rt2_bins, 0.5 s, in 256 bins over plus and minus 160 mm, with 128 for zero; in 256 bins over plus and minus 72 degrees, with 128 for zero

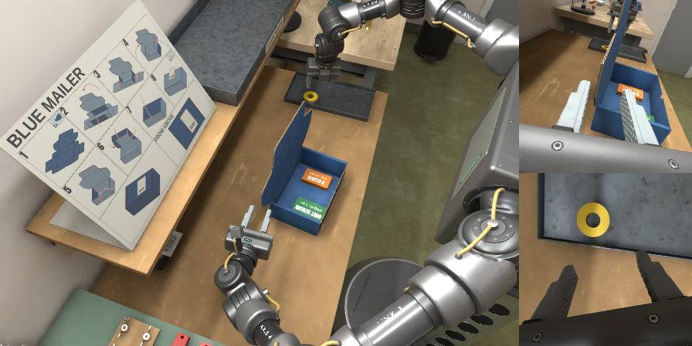R 625 -352 126, 11 -17 -98, -86 -50 -1, 67. L 528 251 189, 24 -96 -14, -97 -24 0, 35. Base. Camera 269 705 1073, 29 -52 -80, -87 -50 0

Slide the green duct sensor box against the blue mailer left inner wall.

0 152 104 89 125 128 119 99 128 128 128 128 128 128 173 128 128 128
